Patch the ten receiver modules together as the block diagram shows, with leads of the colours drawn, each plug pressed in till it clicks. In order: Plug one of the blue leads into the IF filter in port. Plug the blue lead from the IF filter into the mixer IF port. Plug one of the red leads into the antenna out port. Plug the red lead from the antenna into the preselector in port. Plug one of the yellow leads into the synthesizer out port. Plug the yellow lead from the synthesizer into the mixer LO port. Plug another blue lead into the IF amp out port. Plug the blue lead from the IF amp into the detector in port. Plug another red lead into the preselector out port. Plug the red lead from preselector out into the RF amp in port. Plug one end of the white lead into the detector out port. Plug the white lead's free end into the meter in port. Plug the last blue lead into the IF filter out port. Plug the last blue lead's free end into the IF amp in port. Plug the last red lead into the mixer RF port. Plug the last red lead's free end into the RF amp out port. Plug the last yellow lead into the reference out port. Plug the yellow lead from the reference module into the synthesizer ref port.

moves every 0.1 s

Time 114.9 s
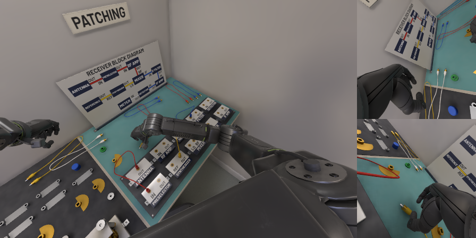C552 R453645327500600499408500538012t514522591i514557592m505537562r492534556l482533550e549606308 L391602306483598498511500401013t514478590i514443591m505464563r492467556l482468550e373550214 E478551

hold
hold
hold
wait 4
R501504500
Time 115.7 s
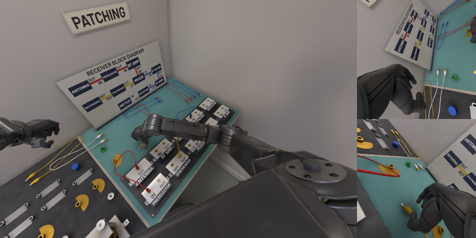C552 R453646327500600500408500539012t514522591i514557592m505537562r492534556l482533550e549607308 L391602306483598498511500401013t514478590i514443591m505464563r492467556l482468550e373550214 E478551

R501509500
R501513500
R501513499500501501500
R501512499
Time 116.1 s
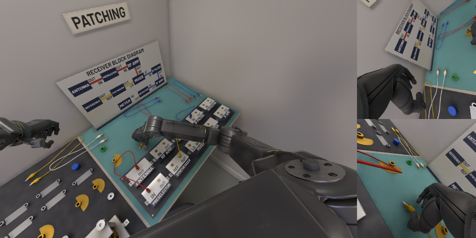C552 R453649327500600500408500539012t514522591i514557592m505537562r492534556l482533550e549608307 L391602306483598498511500401013t514478590i514443591m505464563r492467556l482468550e373550214 E478551

R502510499
R502508499
R501505499
hold
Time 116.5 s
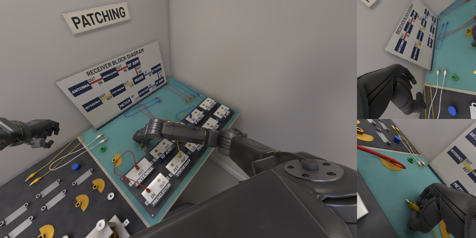C552 R454652327500600500408500539012t514522591i514557592m505537562r492534556l482533550e549609306 L391602306483598498511500401013t514478590i514443591m505464563r492467556l482468550e373550214 E478551

hold
hold
Rt501505500i501495500
hold
Rt500504500i500495500
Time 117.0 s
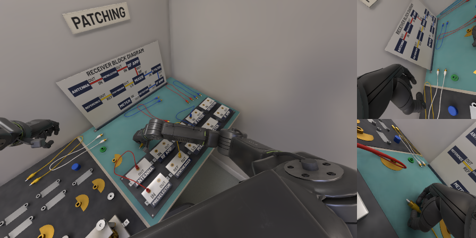C552 R453653327500600500408500539007t515525591i515554592m505537562r492534556l482533550e549609306 L391602306483598498511500401013t514478590i514443591m505464563r492467556l482468550e373550214 E478551

Ri500495500
Ri501495500
Rt500501500i501495500
Rt500498499i500499499
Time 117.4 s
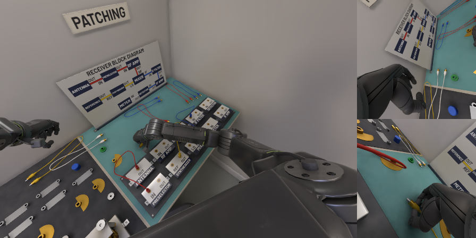C552 R453653327500600500408500539003t514527591i516549592m505536562r492534556l482533550e549609306 L391602306483598498511500401013t514478590i514443591m505463563r492467556l482468550e373550214 E478551

Rt501509494i501491494m500500499r500500499l501500499
Rt503519488i504483487m500500497r500500497l501500498
Rt504525483i505479483
Rt504523485i505480484m500500497r500500497l501500498
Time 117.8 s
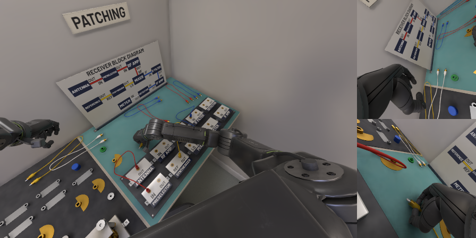C552 R453653327500600500408500539000t515529588i516547590m505536560r492534554l482533548e549609306 L391602306483598498511500401013t514478590i514443591m505464563r492467556l482468550e373550214 E478551

Rt504523486i505479484m500500497l500500498
Rr500500498
Ri505478483m500500497r500500498l500500498
hold
Rt504523484m500500498r500500498l500501498
